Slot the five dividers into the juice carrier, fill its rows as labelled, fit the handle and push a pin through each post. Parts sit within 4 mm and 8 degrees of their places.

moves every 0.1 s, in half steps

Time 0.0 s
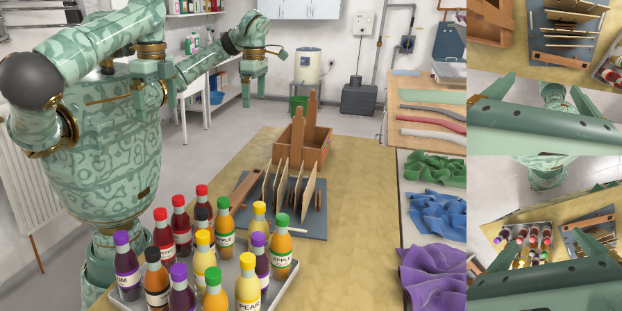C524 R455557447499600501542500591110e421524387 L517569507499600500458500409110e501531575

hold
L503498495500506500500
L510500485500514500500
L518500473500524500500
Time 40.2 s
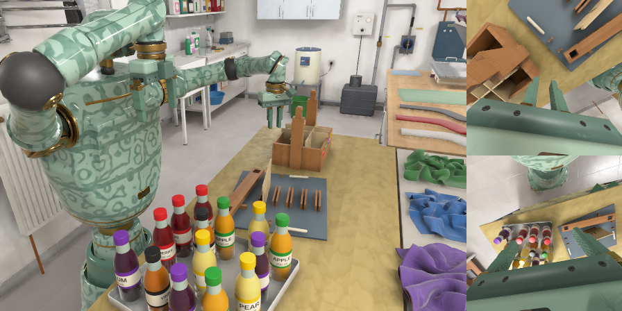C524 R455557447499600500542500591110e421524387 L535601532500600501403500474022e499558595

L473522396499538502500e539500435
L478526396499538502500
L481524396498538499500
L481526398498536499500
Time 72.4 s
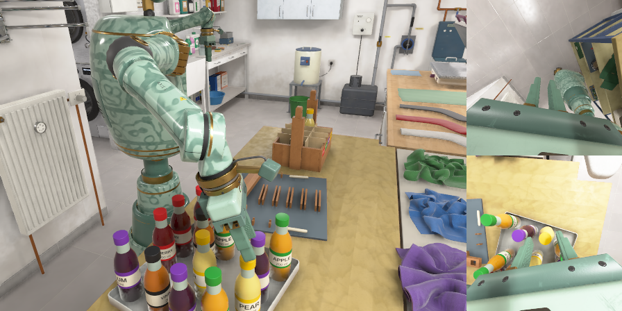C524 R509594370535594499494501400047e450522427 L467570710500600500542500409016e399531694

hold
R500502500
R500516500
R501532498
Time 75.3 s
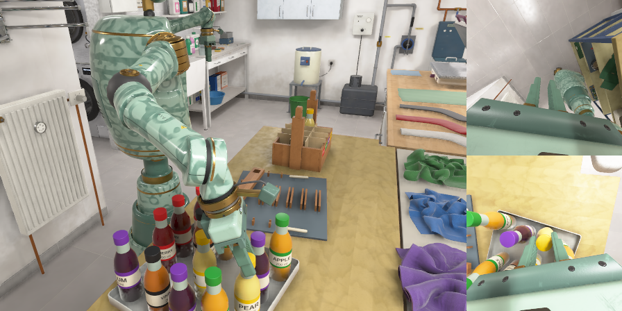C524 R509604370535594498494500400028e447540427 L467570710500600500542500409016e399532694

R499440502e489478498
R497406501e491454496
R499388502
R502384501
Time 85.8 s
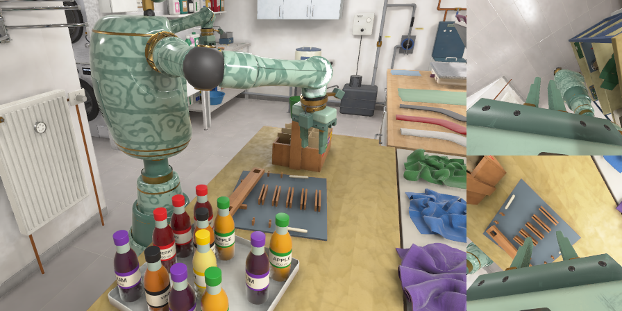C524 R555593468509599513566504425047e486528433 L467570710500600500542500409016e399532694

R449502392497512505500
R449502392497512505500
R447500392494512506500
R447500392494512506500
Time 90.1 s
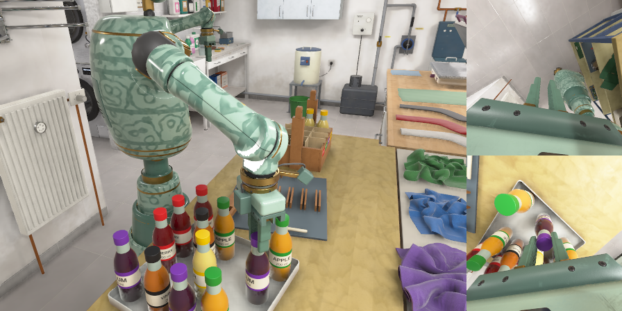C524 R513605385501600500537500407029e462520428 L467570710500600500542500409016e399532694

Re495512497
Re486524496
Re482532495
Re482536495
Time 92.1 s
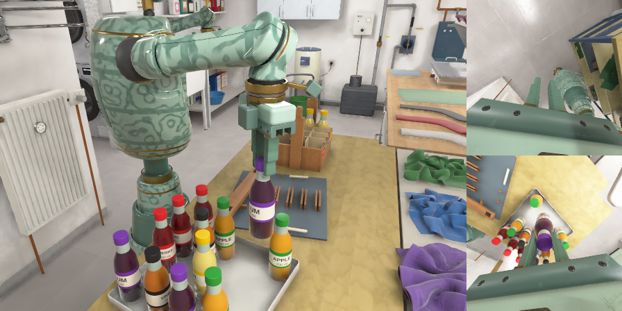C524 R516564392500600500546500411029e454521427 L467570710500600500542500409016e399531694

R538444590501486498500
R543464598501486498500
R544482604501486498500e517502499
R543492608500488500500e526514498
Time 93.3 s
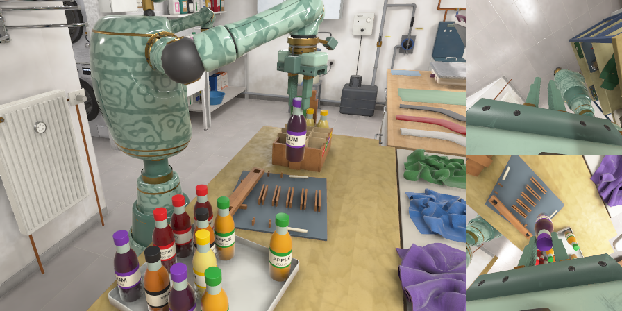C524 R542556456500600501567501426029e478524430 L467570710500600500542500409016e399531694

R543504608500488500500
R543506608500488500500
R543508605501488498500
R543508605503488499500e583520553 Le499500502
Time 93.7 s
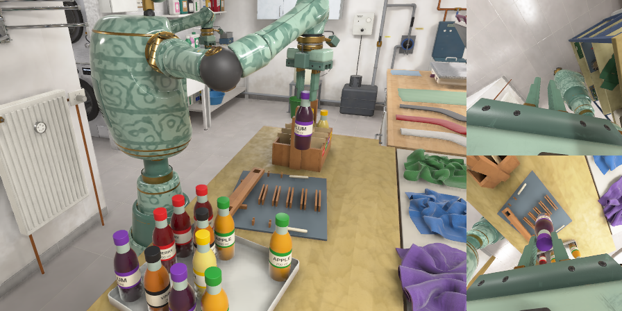C524 R551558478500600500574500432029e497531439 L467570710500600500542500409016e399531694

R542508607502490501500e578506557
R542506607500490500500e575498564
R543510605501488498500e566490563
R543512605501488498500e561484567
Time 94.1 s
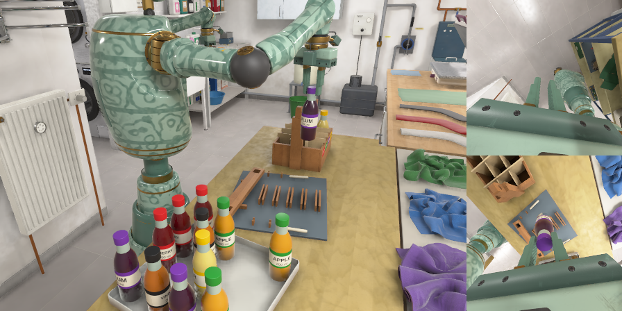C524 R560560501499600501579501438029e513531452 L467570710500600500542500409016e399531694

R541512604500488500500e560482576
R541512604500488500500e555488580
R542514603501490498500
R542516603501490498500
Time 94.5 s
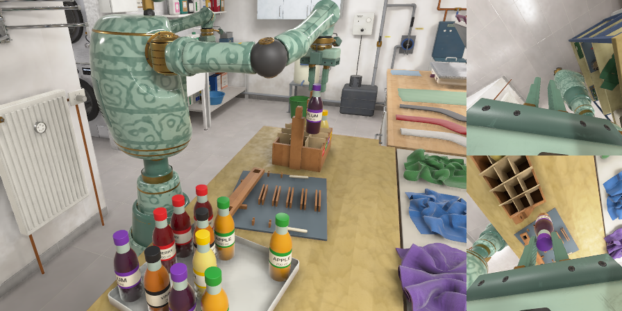C524 R568563522499600501583501445029e524529468 L467570710499600500542500409016e399531694

R544516604500488500500
R543516605500488500500
R541514604499488497500
R542514603499488497500
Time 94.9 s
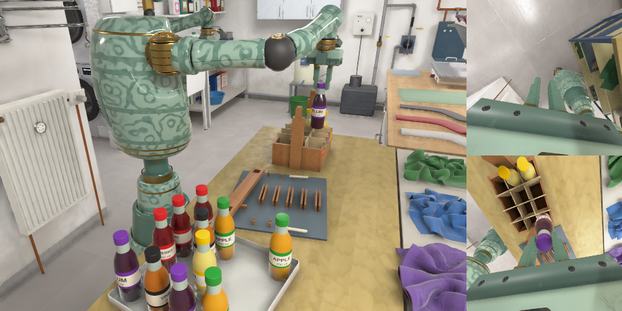C524 R577567544499600501588501452029e532528490 L467570710499600500542500409016e399531694

R542516600501490498500
R542520600501490498500
R532530574500490500500
R517538540500492500500
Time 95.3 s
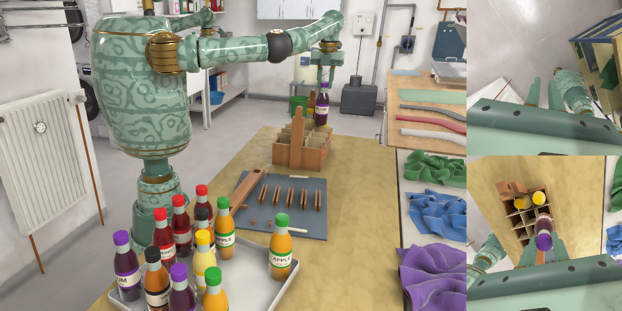C524 R585572564499600501591502459029e533528516 L467570710500600500542500409016e399531694

R508532510501496498500
R504514498
hold
hold
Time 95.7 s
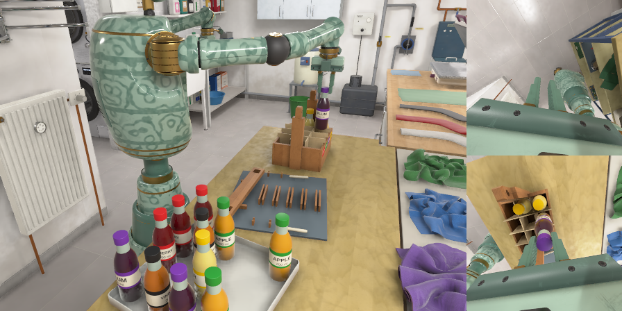C524 R586577566499600501592501461029e532530518 L467570710500600500542500409016e399531694

hold
hold
hold
R498496496
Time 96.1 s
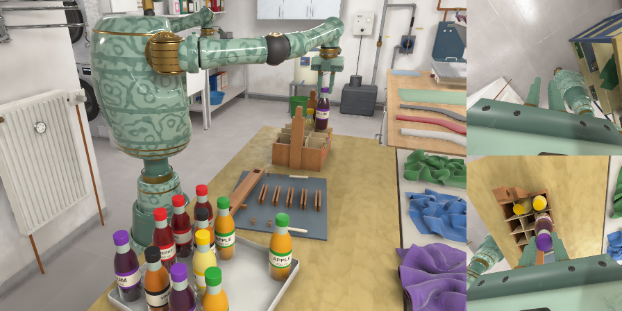C524 R586577566499600501592501460029e532530518 L467570710500600500542500409016e399531694

R498496496
hold
hold
R498498499
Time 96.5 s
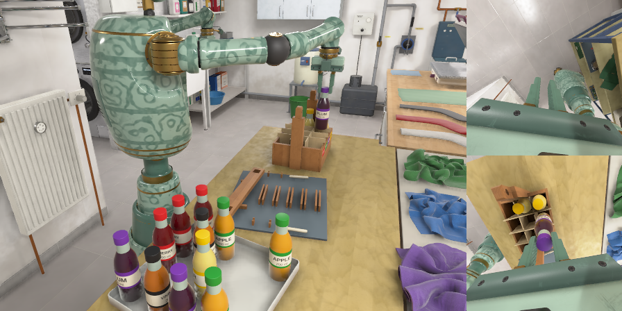C524 R586577566499600501592501460029e532530517 L467570710500600500542500409016e399531694

R498510499
R498522499498500499500
R498534499
R500542500
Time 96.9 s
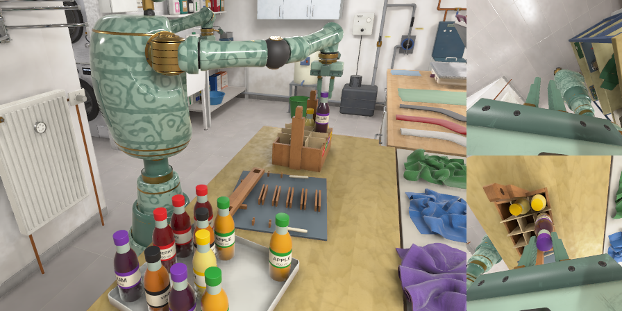C524 R586582565500600500592500460029e532533517 L467570710500600500542500409016e399531694

R497558501
R497572501
R498578499e494550506
R498572499e494546508
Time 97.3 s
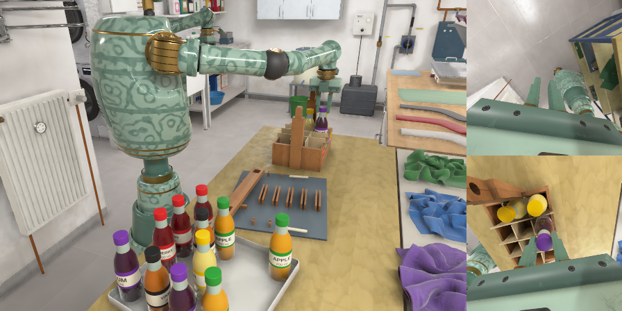C524 R586598566500600501592501460029e532541517 L467570710500600500542500409016e399531694

R498552499
R498530499
R498510499
hold
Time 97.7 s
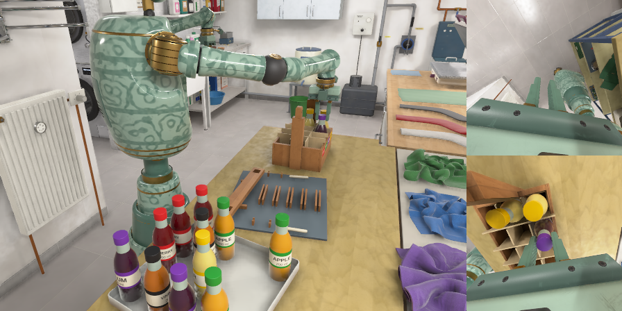C524 R586603566500600500592500460029e531546518 L467570710500600500542500409016e399531694

hold
hold
R500498500500500500500
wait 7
R498498499500500500512
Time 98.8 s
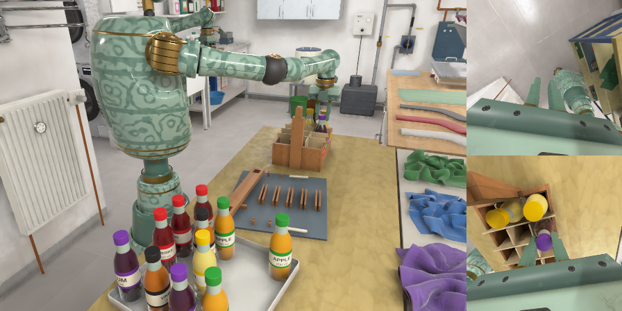C524 R586603566500600500592500460028e531546518 L467570710500600500542500409016e399531694

hold
hold
R500500500
R500494500
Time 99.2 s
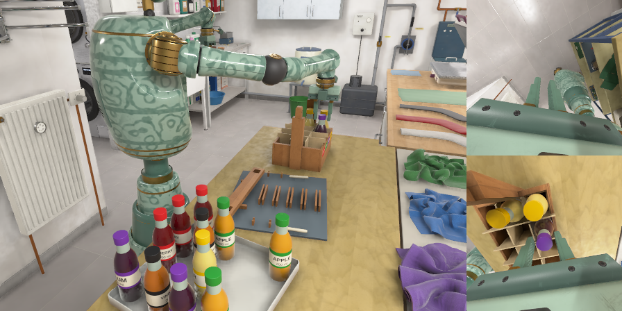C524 R586603566500600500592500460040e531546518 L467570710500600500542500409016e399531694

R498474499
R498454492500502500500
R497446462500508500500
R493452428503516499500
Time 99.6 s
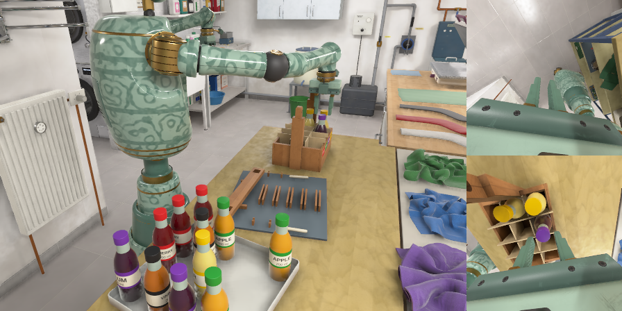C524 R586596563500600500591500458040e532542514 L467570710500600500542500409016e399531694

R490472400504518498500
R484490386501518498500
R473500386501518498500
R462500391501518498507
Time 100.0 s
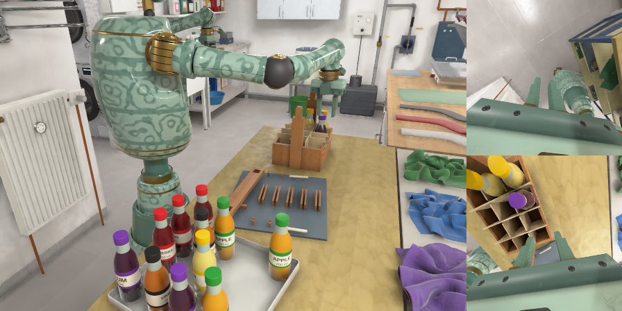C524 R583592542502600502585499447040e531542489 L467570710500600500542500409016e399531694

R451502393501518498500
R443502395503518499500e452512389
R439502397503518499500
R438500399500518500500
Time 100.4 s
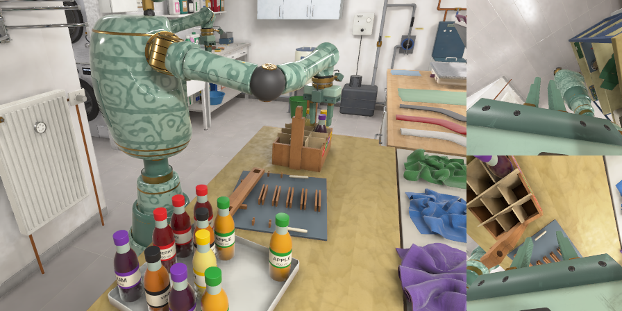C524 R572592520504600503577498437047e521544465 L467570710500600500542500409016e399531694

R438500399500518500500
R438502399501518498500
R438502399501518498500
R439500397501516498500
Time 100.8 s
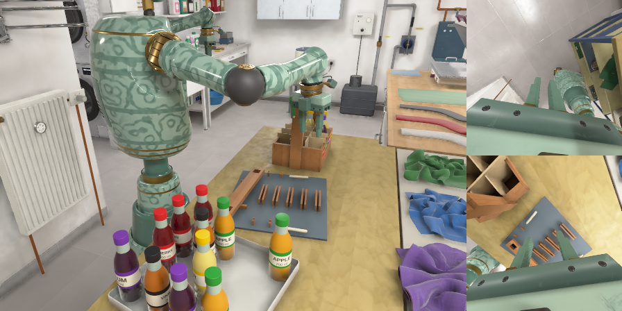C524 R561593502506600503570498429047e506540446 L467570710500600500542500409016e399531694

R440500400501516498500
R440500400501518498500
R438500399502518501500
R440498400503516499500
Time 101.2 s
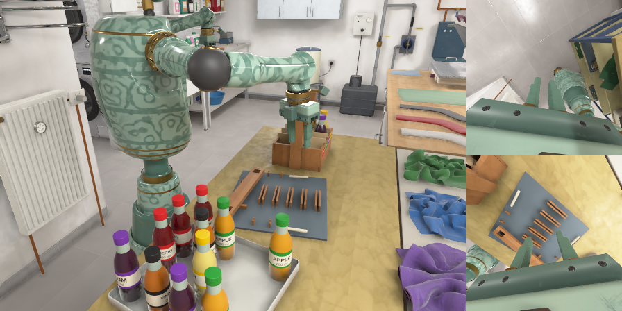C524 R547593479508600503559497419047e486527433 L467570710500600500542500409016e399531694

R440500400501516498500e402442473
R440500400501518498500
R440500400501518498500
R440500400501516498500
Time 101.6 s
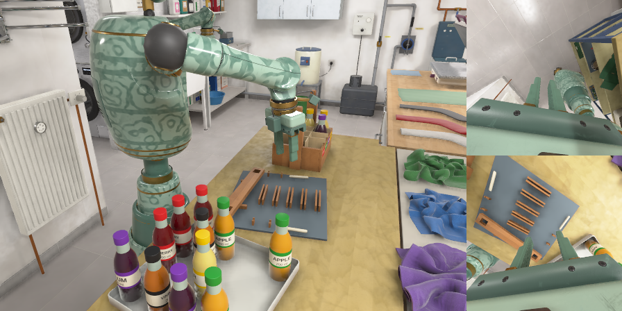C524 R536593460510599503550498413047e466516429 L467570710500600500542500409016e399532694

R438500401501516498500
R440500400501516498500e423480504
R440500400500518500500e429488506
R438500401500518500500e435492507
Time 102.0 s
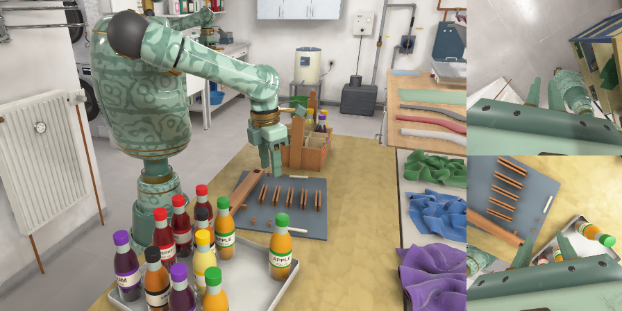C524 R523593437512599503538498407047e449511430 L467570710500600500542500409016e399531694

R438500401501518498500e441494509
R440500400501516498500e448498509
R440502400501516498500e456504509
R440502400501518498500e461506508
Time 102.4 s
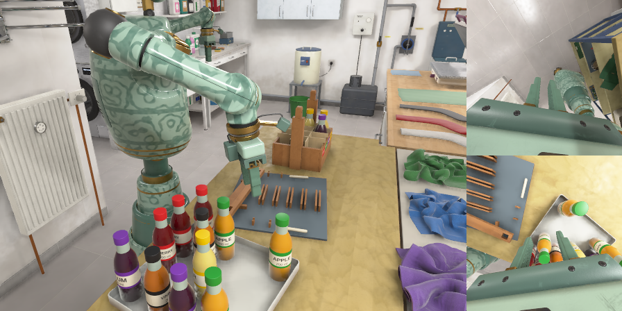C524 R510594416514599502526499403047e438510431 L467570710500600500542500409016e399532694

R438500401501518498500e471510504
R438500401500516500500e476512503
R438500401500516500500e486516500
R441500401499518497500e492520497
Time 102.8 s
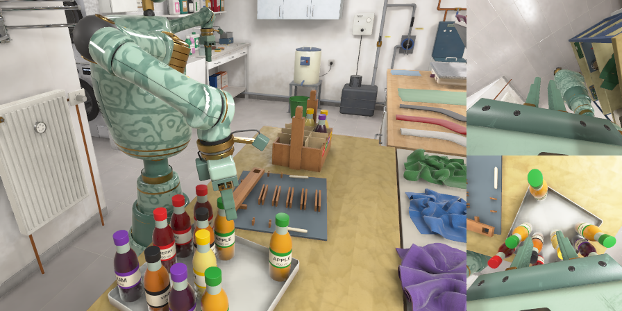C524 R498594395515599502514500401047e433513432 L467570710500600500542500409016e399531694

R441500401499518497500e499522494
R440500402501518498500e510526492
R440500402500516500500e522530488
R444502407500516500500
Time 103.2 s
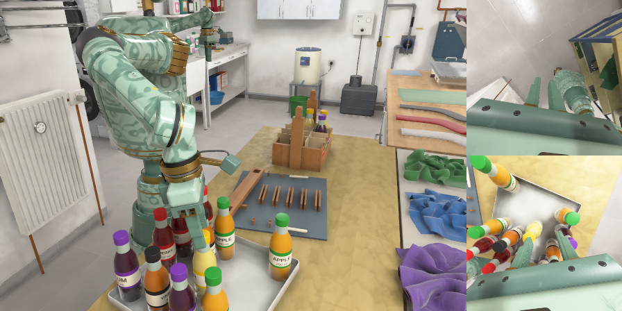C524 R485594375518598501501501400047e435519430 L467570710500600500542500409016e399532694

R456500425500514500500
R471500450500510500500
R486500474
hold
